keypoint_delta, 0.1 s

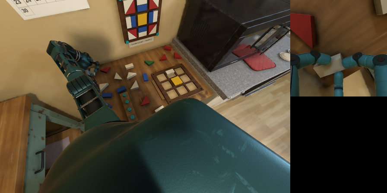R -368 556 470, 0 100 0, -71 0 -71, 27, tips 0 -25 137, 14 8 134, -21 12 137. Base. Head -46 62. Camera 577, 0 89 46, 100 0 0

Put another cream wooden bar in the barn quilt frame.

R500477500490499490510499510t500505497i502501501m506496497 B500500500
